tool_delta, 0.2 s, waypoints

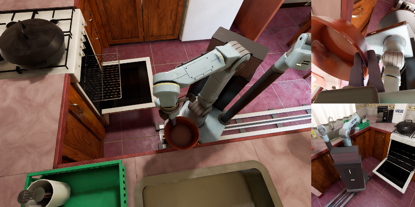R 84 617 238, 21 94 -27, -58 34 74, 7. Camera 1626, 2 89 46, 100 -2 0

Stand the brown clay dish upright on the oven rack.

R531595504500512533493
